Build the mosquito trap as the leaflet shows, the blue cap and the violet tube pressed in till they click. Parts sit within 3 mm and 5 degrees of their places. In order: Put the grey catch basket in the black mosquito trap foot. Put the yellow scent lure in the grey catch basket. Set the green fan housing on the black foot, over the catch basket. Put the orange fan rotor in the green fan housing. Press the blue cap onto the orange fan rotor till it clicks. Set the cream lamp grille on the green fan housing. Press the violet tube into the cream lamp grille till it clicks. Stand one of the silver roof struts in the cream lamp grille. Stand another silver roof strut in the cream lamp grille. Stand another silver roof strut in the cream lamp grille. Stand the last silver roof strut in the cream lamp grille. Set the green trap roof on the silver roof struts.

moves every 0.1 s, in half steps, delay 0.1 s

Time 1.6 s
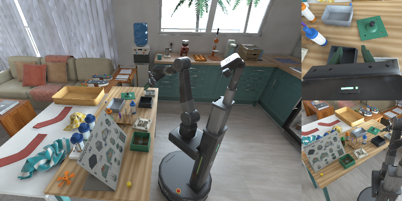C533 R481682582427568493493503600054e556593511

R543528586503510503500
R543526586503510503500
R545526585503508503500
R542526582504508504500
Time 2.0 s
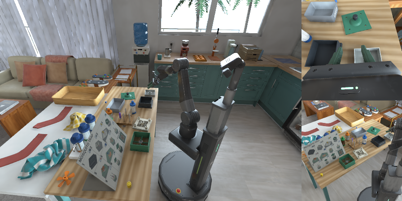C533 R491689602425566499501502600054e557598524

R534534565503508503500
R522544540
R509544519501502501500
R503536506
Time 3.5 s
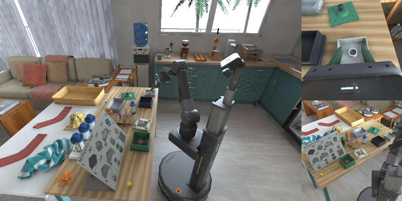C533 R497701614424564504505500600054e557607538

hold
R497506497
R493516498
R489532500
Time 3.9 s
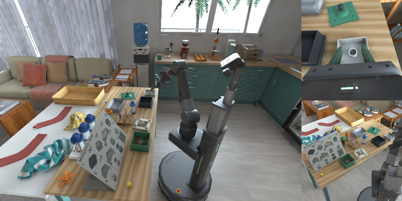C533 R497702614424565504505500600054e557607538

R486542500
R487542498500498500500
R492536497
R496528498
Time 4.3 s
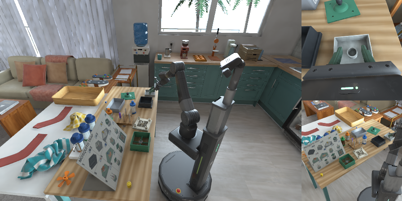C533 R494711615424565503504500600054e555611542

R499518499
R500508497
hold
hold
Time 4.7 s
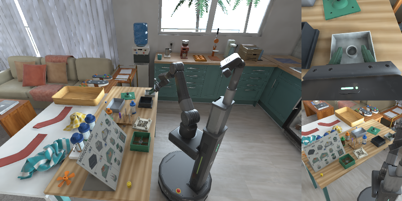C533 R494715615424565503504500600054e554613545

R500498497500500500495
hold
hold
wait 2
R501498499500500500495
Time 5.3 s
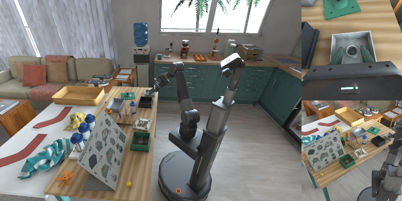C533 R494715615424565503504500600049e554613545

hold
R500498497500500500495
hold
R499498499501500499495
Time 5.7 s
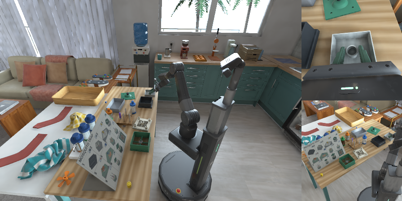C533 R494715615424565503504501600039e554613545

hold
R500498497500500500495
hold
hold
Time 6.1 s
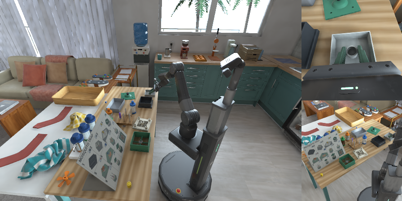C533 R494715615424565503504500600032e554613545

hold
R501500499500500500495
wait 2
R500486497
R500470497
R499444493
R496426484
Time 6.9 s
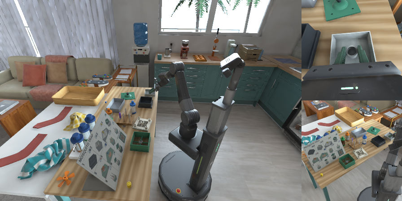C533 R494712615424565503504500600032e554612543

R491420464501502501500
R486426442500504500500
R482448420500506500500
R480476409500506500500
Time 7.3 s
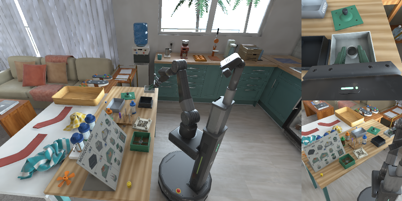C533 R492696607424565504506500600032e556602531

R481496410500506500500
R482504420500506500500
R486506442
R494504464500502500500
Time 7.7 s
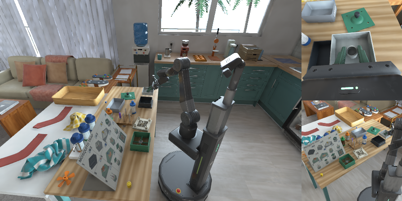C533 R488694589424565508511500599032e557595516

R498502483
hold
hold
hold
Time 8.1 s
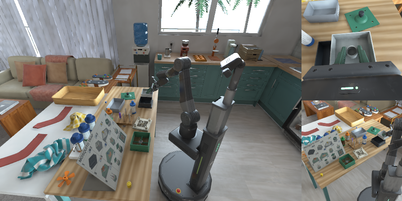C533 R487695584424565509512500599032e557593513

hold
R499498487
R495498474
R491500453
R488502435
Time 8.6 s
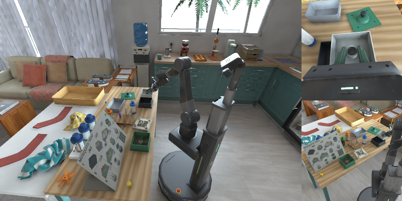C533 R486695580424565509512500599032e557593512

R485502429
R485506435
R491516456
R496524479
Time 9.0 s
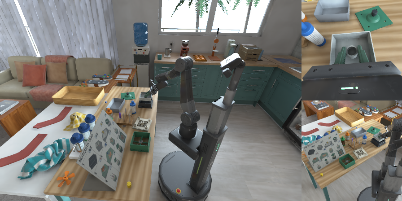C533 R482696566424565509512500599032e558590504

R499524493
R500522497
R501522499
R503524500
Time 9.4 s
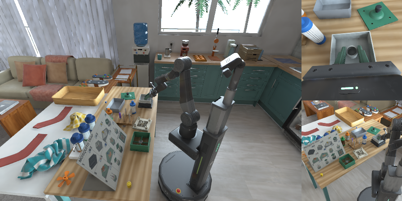C533 R482702564424565509512500599032e556591506

R503528500
R501532499
R501528499
R501522499
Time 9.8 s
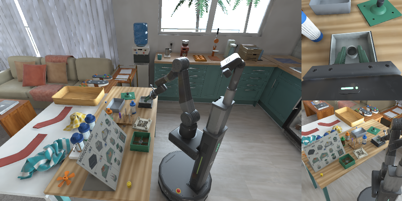C533 R482709565424565509512500599032e554593511

R501510499
hold
hold
R500500497500500500514
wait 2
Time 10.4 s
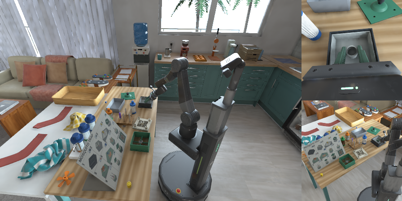C533 R482711565424565509512500599032e552594513

R501498499
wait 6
R501500499
hold
hold
hold
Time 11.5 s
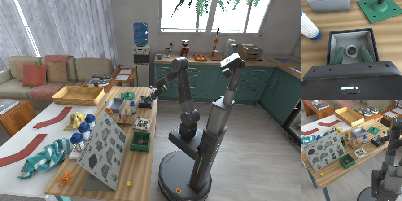C533 R482711565424565509512500599046e552595513

R501486499
R501468499500500500497
R502448490500498500500
R499438479500496500500
R497452450500488500500
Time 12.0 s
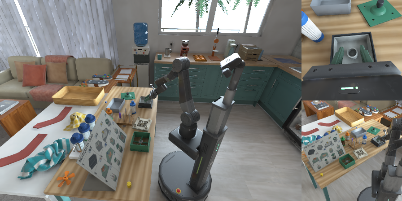C533 R482705564424565508511500599043e555592508

R492472422500482500500
R490488402500478500500
R490496391501474501500
R490500388500472500500
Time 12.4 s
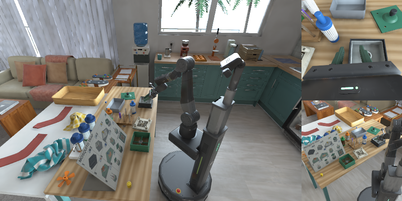C533 R481698548424565499499500600043e560588497

R489498387499472501500
R489498387499472501500
R493498388500474500500
R493498388500474500500
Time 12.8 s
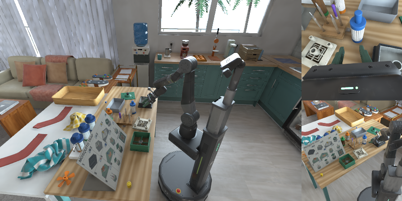C533 R478698523425565484478500598043e562586489

R490500388500472500500
R492500389500472500500
R492498389499474501500
R492498389497474500500
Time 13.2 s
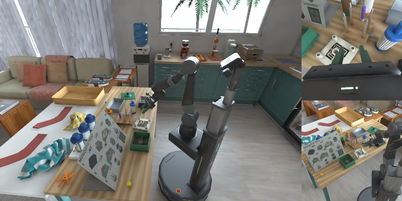C533 R476698499430565469459499591043e565585483

R492498389499474499500
R492498389500476500500
R492498389499476501500
R492498389499476501500
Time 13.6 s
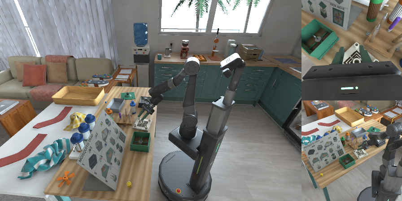C533 R474697474438565457443500582043e566585479

R490498391499476501500
R490498391500478500500
R491498392500478500500
R493498391497478500500
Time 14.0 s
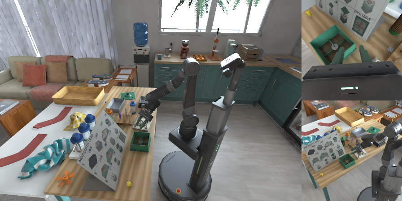C533 R472697449446565447429499571043e563585475

R491500392497478500500
R491498392500478500500
R491498392500480500500
R491498392499480501500
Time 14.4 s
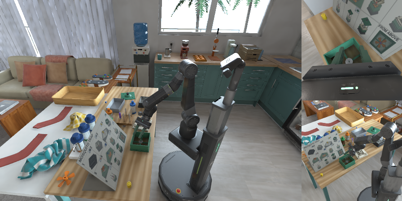C533 R470697425456565438418500558043e556587470

R491498392497480500500
R493498394497480500500
R493498394500480500500
R493498394500480500500
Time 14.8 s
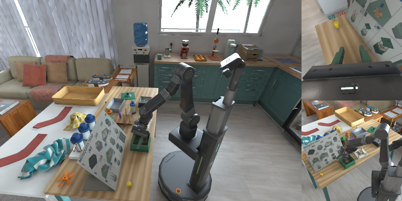C533 R468697401466565432410500545043e549589461

R494496395499480501500
R494496395499482501500
R494498395499482501500
R493500399500482500500
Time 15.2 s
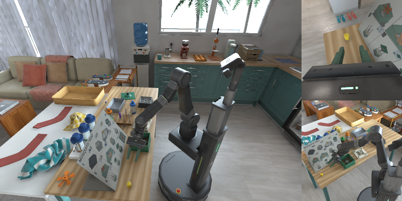C533 R467697377476565428405500531043e542594450

R494502409499484499500
R496518435497488500500
R498534463499492501500
R499536484
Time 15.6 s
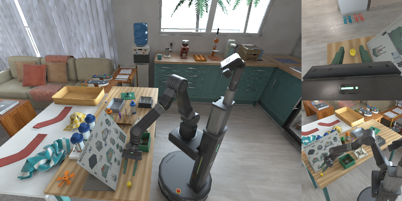C533 R466699357486565425402500519043e535600439

R500530497
R500516503
hold
hold
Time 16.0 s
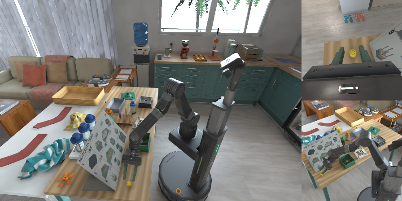C533 R465706354486565425402500518043e531603436

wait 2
R501498504
hold
R501498504
hold
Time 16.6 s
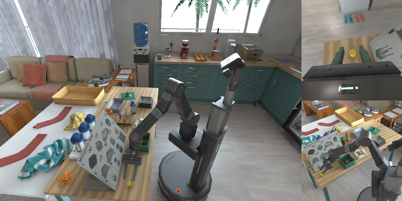C533 R465706355486565425402500518043e531603436

hold
hold
R499508499
R499518493
R499530490
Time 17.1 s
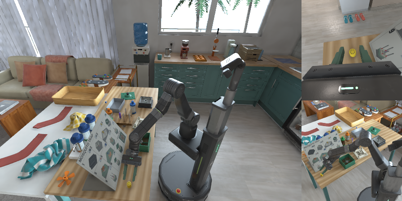C533 R465707355486565425402500518043e531604436

R497536491
R499532496
R500522500
R501512501
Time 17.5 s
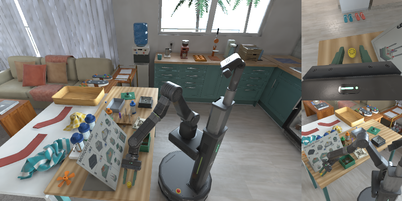C533 R465714353486565425402500518043e527607433

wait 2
R500498503500500500495
hold
R501498501
hold
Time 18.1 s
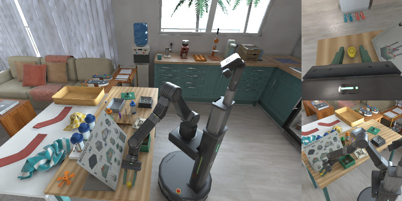C533 R464715353486565425402500518043e526608432

hold
R501498501500500500495
hold
R500498503500500500495
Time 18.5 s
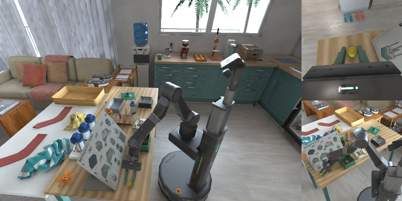C533 R465715353486565425402500518033e527608432

hold
R500498503500500500495
hold
R501498501500500500495
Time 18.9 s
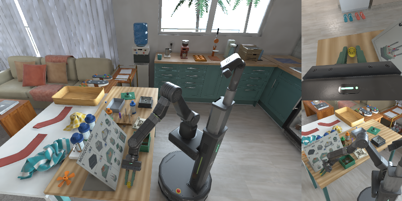C533 R464715353486565425402500518024e527608432

hold
R501500501499500499495
hold
hold
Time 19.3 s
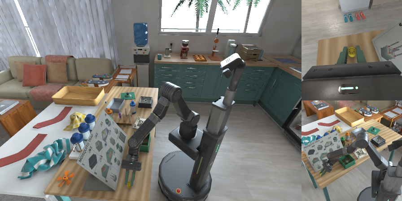C533 R465715353487565425402501518023e526608432

R501498501500500500504
hold
R501492501
R500478503
R500454506
R503430511500502500500
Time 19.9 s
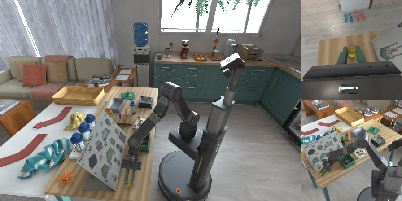C533 R465713353487565425402501518023e527607433

R503416530501506501500
R504416554500510500500
R507432577500514500500
R506458594500516500500
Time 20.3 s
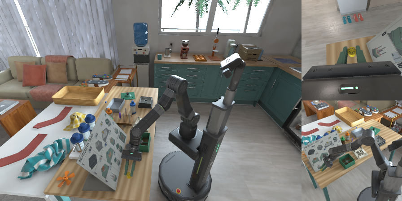C533 R465697359484565426402500522023e537599441

R507478603500518500500
R509492608500520500500
R510500609500520500500
R510502609500520500500
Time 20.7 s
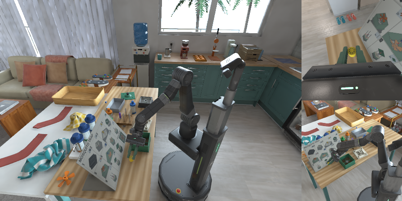C533 R467690381473564428406500535023e547591455

R507502609500520500500
R508502611503520500500
R508502611503520500500
R510502609500520500500
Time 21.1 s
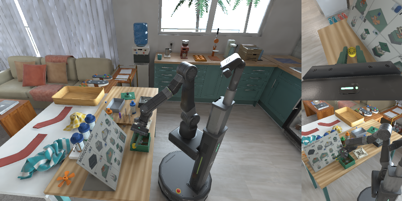C533 R469691405463564433413500549023e555587465

R510502609500520500500
R508500611500520500500
R508500611500522500500
R508502611501522499500
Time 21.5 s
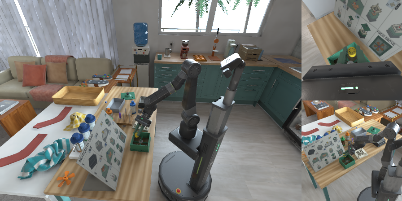C533 R470691430453564440421500562023e563585472

R508502611501522499500
R508502611501524501500
R508502611501524501500
R508502611500524500500
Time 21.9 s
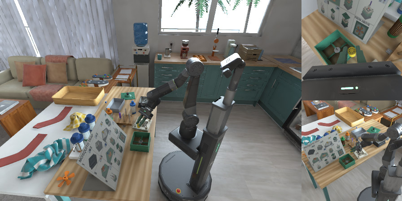C533 R472692454443564449433500575023e570585476

R508502613501524499500
R508502613501526499500
R507500612500526500500
R508500611500526500500
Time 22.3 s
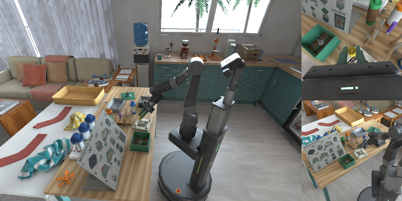C533 R475692479435564460448500586023e572585477

R508502613503526500500
R508502613503526500500
R508502613500528500500
R508502613500528500500
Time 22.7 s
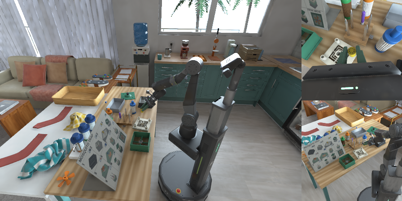C533 R477692503428564474466500594023e570585480

R508502613500528500500
R510502615501528499500
R510500615501528499500
R510500612501528501500
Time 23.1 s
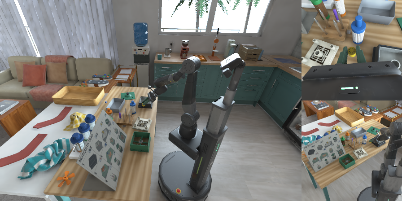C533 R479693529424565489486501599023e566586487

R510502612501528501500
R510502612501528499500
R510506598501524499500
R508516575500520500500
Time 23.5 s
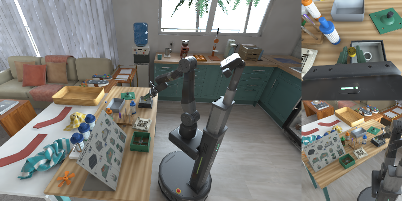C533 R482693553424565505507500600023e562587495

R504526548501514501500
R502530520
R501522504
hold
